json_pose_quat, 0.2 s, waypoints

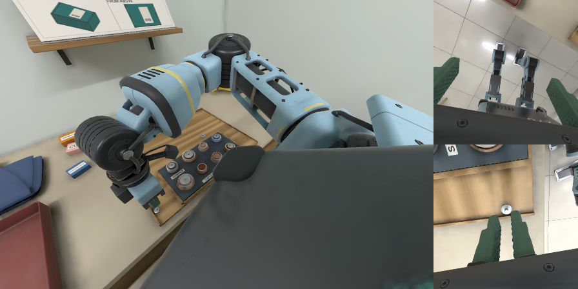R 405 -125 69, 0 0 -100, -98 17 0, 15. L 345 123 320, 0 0 -100, 0 -100 0, 110. Base. Head -60 45. Camera 179 -70 437, 36 -61 -71, -86 -51 0
{"right": {"position": [0.405, -0.125, 0.069], "rotation": [0.002, -0.643, 0.766, 0.000], "gripper": 0.015}, "left": {"position": [0.345, 0.123, 0.320], "rotation": [0.000, 1.000, 0.000, 0.000], "gripper": 0.110}, "base": [0.000, 0.000, 0.000], "head": [-1.039, 0.790]}

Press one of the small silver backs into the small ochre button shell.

{"right": {"position": [0.405, -0.125, 0.066], "rotation": [0.005, -0.643, 0.766, 0.001]}, "left": {"position": [0.345, 0.122, 0.320]}, "head": [-1.039, 0.788]}
